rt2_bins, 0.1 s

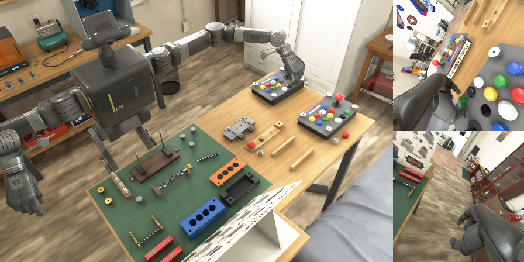R 369 -458 994, 0 0 -100, 95 -30 0, 19, tips 14 23 124, 15 71 126, 6 43 74, -10 41 66, -22 39 60. L 422 732 873, 4 30 -95, -97 24 3, 19, tips 15 -23 124, 15 -71 126, 6 -43 73, -10 -40 64, -22 -39 57. Base. Camera 1084 -319 1735, -59 39 -70, 63 77 -10

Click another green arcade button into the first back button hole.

0 128 128 128 128 128 128 205 128 128 128 128 128 128 128 128 128 128 128 128 128 128 128 125 129 131 131 138 131 203 128 128 128 128 128 128 128 128 128 128 128 128 128 128 129 128 128 128
